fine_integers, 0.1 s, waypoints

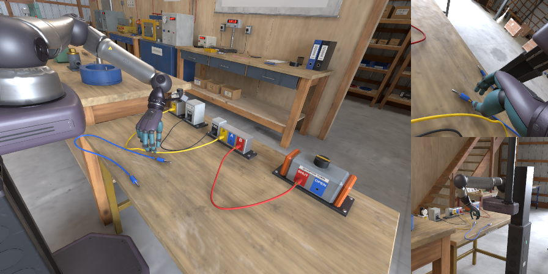R 351 -44 60, 3 -6 -100, -87 -50 0, 21, tips 15 29 125, 24 65 126, 6 65 125, -10 40 67, -21 39 60. Base. Camera 53 -588 460, 62 61 -49, 73 -68 9
35142,-4373,6001,26839,-15545,953,2117,1473,2899,12451,2400,6521,12565,628,6510,12512,-975,4026,6654,-2116,3924,5962,0,0,0

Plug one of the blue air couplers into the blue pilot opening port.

35154,-5083,5014,26816,-15541,1013,2129,1485,2862,12459,2401,6542,12569,626,6530,12520,-976,4027,6660,-2096,3926,5973,3,3,4
